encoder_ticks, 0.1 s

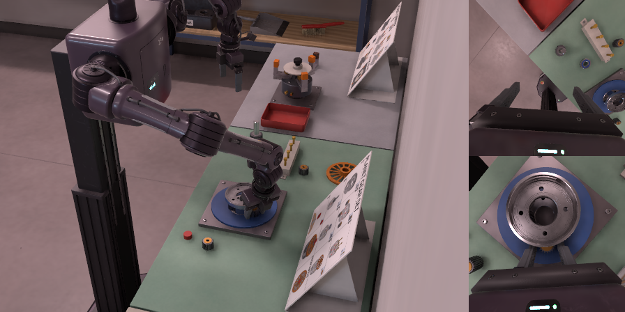R joints 80 8 -125 74 -45 18 -157, 417 15 40, -25 23 -94, 68 73 0, 42. L joints 22 136 -57 143 -42 8 -21, 205 423 251, 0 0 -100, 71 -71 0, 110. Torso joints 908. Base. Camera 829 -1369 1289, -26 77 -58, 95 31 -2
2959,2135,625,2886,1539,2257,267,42,2294,3600,1399,3669,1573,2141,1813,110,908,0,0,2048

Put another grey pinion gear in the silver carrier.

2962,2139,622,2880,1540,2266,259,42,2294,3599,1400,3670,1573,2141,1813,110,908,0,0,2048
